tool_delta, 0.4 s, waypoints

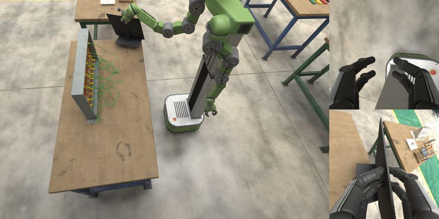R -279 981 1453, -43 70 57, 24 -51 82, 0, tips 19 -3 145, 18 10 147, -18 8 146, -18 -5 145. L 577 1499 824, 29 96 -7, -95 27 -14, 40, tips 18 28 147, 18 -28 147, -18 -28 147, -18 28 147. Base. Camera 2112, 7 87 49, 100 -8 0

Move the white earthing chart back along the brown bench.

R492494489482482523500t500527481i500457467m500459468r500537473 L500500500500500500501t500500500i500500500m500500500r500500500 B500500500
